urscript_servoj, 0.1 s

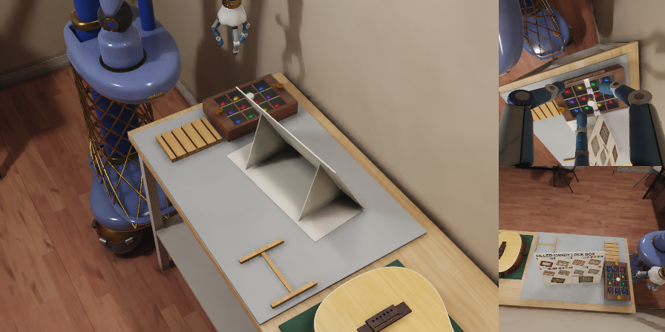R joints -51 9 0 114 0 57 9, 297 295 219, 0 -1 -100, 74 67 -1, 60, tips 0 -38 146, 33 19 146, -33 19 146. Torso joints 532. Base. Camera 1755 -520 1441, -58 35 -73, 52 86 0
servoj([-0.8923, 0.1630, 0.0042, 1.9942, -0.0041, 0.9909, 0.1645])
rq_move(147)
set_thumb([0.000, -0.038, 0.146])
set_index([0.033, 0.019, 0.146])
set_middle([-0.033, 0.019, 0.146])
set_torso([0.532])
set_base([0.000, 0.000, 0.0000])

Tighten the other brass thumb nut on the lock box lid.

halt
